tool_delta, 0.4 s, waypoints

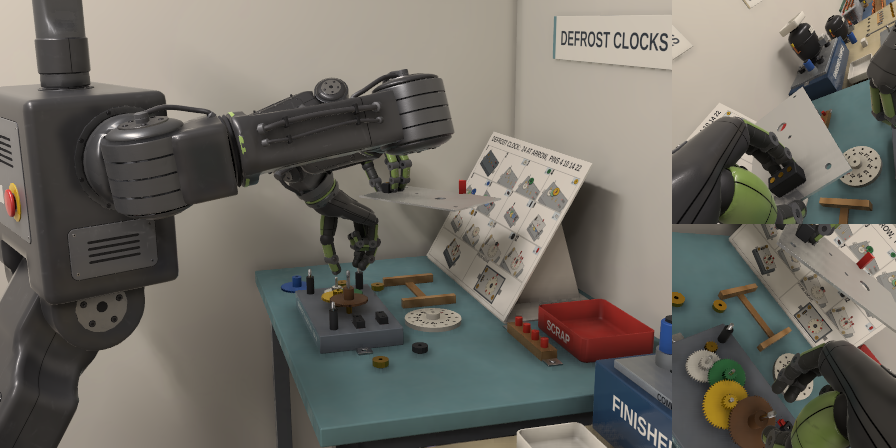R 8 398 1333, 1 100 1, 83 -1 56, 31, tips 15 24 124, 24 70 126, 6 70 125, -10 40 66, -21 39 60. L 88 305 1506, 22 94 -26, -65 34 68, 26, tips 16 -25 124, 24 -66 126, 6 -66 126, -11 -43 56, -22 -42 51. Base. Camera 514, -1 24 97, 100 3 0

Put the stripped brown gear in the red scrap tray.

R500500542500500500499t500500500i500499500m500501500r500500500l500500500 L500500498501500500485t503474492i498515496m500513494r500500500l501500500 B500500500
